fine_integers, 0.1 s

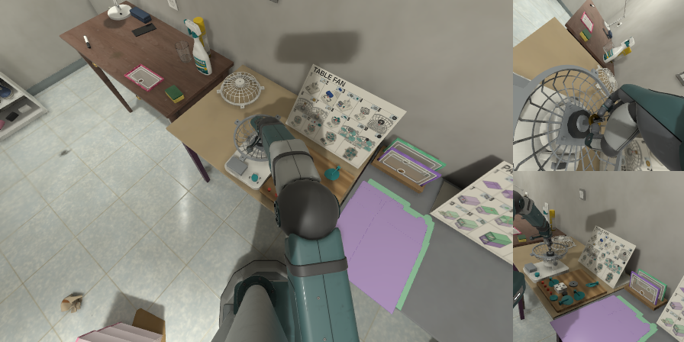R -36 736 162, 22 12 -97, -43 90 1, 9, tips 18 30 107, 18 62 108, 6 44 64. Base. Head 90 65. Camera -60 234 884, 0 42 -91, 100 0 0
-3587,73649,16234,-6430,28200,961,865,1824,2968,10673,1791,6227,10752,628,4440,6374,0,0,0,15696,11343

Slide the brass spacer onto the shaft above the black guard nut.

-3677,73572,16045,-6433,28201,961,0,1794,3266,10494,1872,5768,10625,626,4442,6364,-1,0,-1,15694,11343
